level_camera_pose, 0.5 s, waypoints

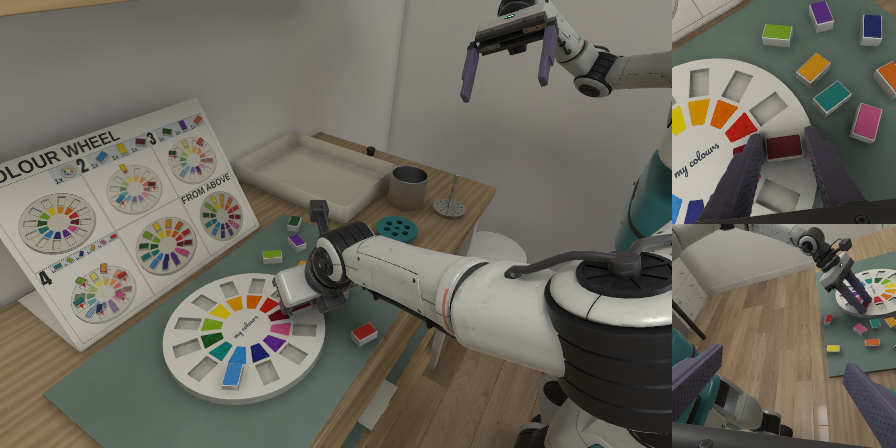R 316 237 782, -26 52 -81, -74 43 51, 128. L -38 537 516, -26 84 48, 88 0 47, 45. Base. Camera 576, 3 58 81, 100 -4 0
R579559445474552419426543551128 L490634379474584548588500547045 B500500500

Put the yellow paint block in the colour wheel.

L491630379474584548588500547045
